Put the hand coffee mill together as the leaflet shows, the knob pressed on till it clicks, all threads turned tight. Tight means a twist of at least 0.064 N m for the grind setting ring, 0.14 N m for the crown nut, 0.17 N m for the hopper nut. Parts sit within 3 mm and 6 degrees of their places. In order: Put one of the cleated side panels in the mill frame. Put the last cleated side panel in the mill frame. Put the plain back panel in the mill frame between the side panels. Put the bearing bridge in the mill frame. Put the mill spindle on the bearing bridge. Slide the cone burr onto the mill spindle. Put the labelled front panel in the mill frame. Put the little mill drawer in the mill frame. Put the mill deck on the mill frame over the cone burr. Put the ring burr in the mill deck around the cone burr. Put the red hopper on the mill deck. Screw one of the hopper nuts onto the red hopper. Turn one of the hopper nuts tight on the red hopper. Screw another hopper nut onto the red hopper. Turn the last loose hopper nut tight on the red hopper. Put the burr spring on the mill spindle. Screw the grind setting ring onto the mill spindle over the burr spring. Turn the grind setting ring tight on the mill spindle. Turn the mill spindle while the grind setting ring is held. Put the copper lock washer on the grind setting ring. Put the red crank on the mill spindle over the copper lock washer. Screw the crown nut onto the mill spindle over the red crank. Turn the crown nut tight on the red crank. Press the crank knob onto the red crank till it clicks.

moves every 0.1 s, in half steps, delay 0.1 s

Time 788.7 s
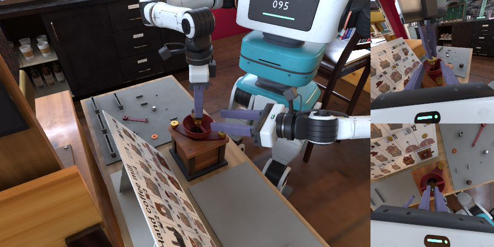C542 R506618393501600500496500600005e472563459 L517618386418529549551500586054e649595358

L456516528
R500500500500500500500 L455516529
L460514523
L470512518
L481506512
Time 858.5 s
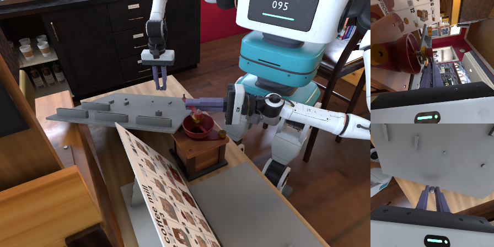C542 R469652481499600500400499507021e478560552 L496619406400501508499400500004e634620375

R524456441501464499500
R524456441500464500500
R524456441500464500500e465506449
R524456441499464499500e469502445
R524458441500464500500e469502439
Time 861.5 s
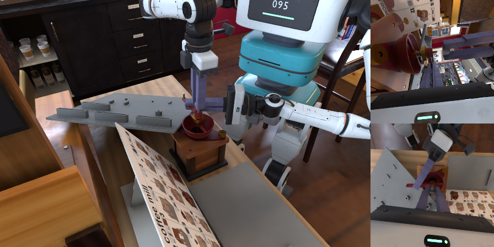C542 R505610393500600499540499408021e472557459 L496619406400501508499400500004e634620375

R500500500501428501500
R500500500501428501500
R500500500500432500500
R500500500500458500500
hold
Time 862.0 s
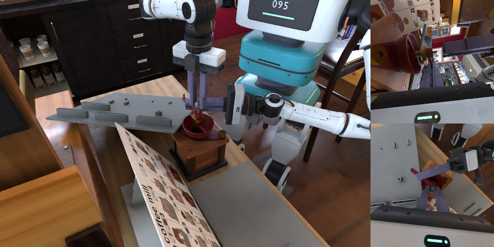C542 R505610393500600499587500451021e472558459 L496619406400501508499400500004e634620375

hold
R500510500501500499500
R501520499
R501522499
R500518500
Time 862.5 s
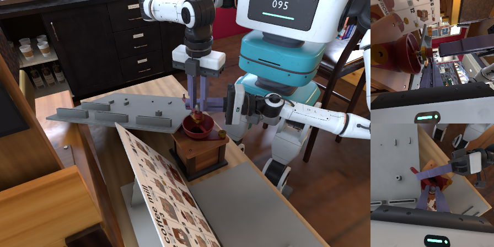C542 R506613393500600500588500453021e472559459 L496619406400501508499400500004e634620375

R499516501
R500514500
hold
hold
R500506500500542500500
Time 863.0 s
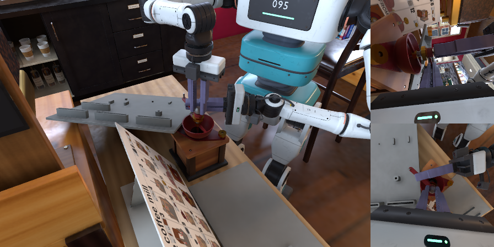C542 R506616393500600500588500453021e472561459 L496619407400501508499400500004e634620375

R500504500500586500500
R500504500501600499500
R500504500501602499500
R500504500500602500500
R500504500501602501500
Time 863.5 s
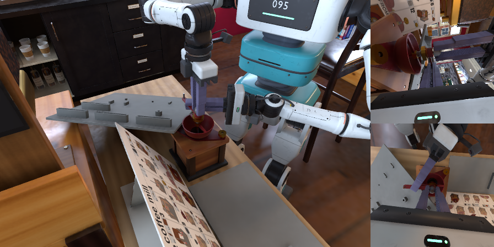C542 R506616393500600500528500404021e472561459 L496619406400501508499400500004e634620375

R499504501503602500500
R499504501501604499500
R499504501500604500500e500494500
R500504503501602501500 L500500500500500500500
R500504503503602500500
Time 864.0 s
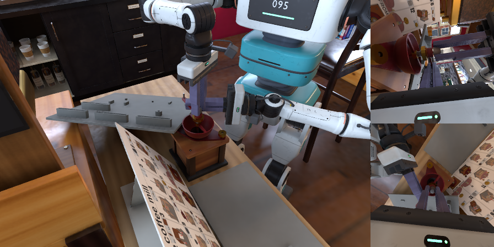C542 R506616393500600500437500423021e472560459 L496619407400501508499400500004e634620375

R500504503503602500500
R500504503503602500500
R500504503501604499500
R500504503501604499500
R501504501501602499500
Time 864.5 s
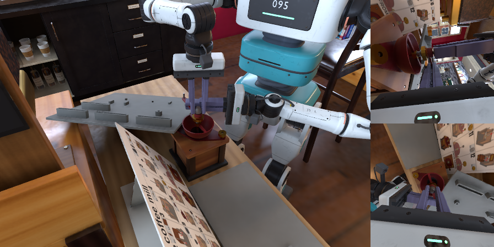C542 R505616393500600500400500509021e472560459 L496619407400501508499400500004e634620375

R501504501503602500500 L501500499
R501504501503602500500
R501504501501602499500
R501504501500602500500
R501504501500602500500
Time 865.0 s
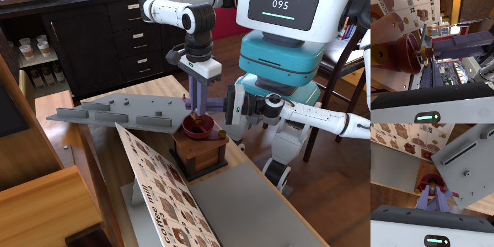C542 R505616393500600500451500587021e472560459 L496619407400501508499400500004e634620375

R501504501501602499500
R501504501501604499500
R501504501501604499500
R501504501501602499500
R501504501501594499500
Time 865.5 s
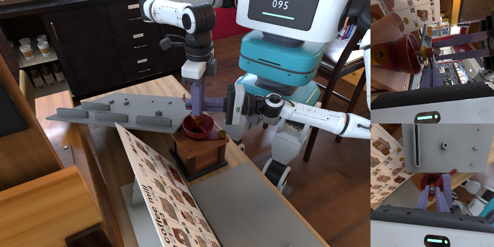C542 R506616393500600500544500590021e472560459 L496619406400501508499400500004e634620375

R501504501501560499500
hold
R501504501501504499500
hold
R501504501501500499510 L500500500500500500490
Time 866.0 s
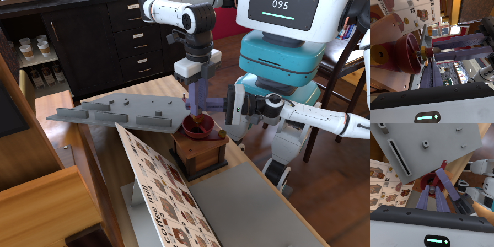C542 R506616393500600500573500568021e472560459 L496619406400501508499400500004e634620375

R501504501501500499506
hold
hold
R500502500501492499500
R500498500500454500500
R500496500500412500500
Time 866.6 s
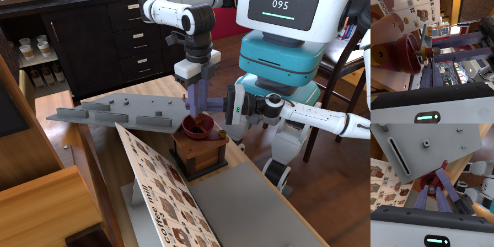C542 R506616393501600500568499573027e472560459 L496619406400501508499400500004e634620375

R500496500500394500500
R500498500500392500500
R500498500500392500500 L501500501500504500500
R500498500500390500500 L503500503500506500500
R500500500499390499500 L504500501500508500500
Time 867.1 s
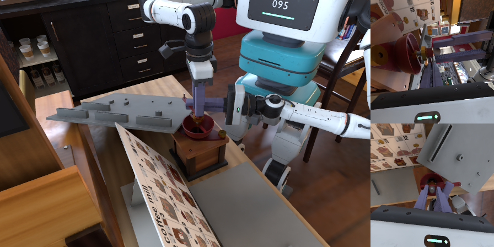C542 R506616393500600501475499597027e472560459 L496619407400501510499400500004e634620375

R500500500499392499500 L504500501500508500500
R500500500500392500500
R500500500500390500500
R500500500500390500500
R500500500500392500500
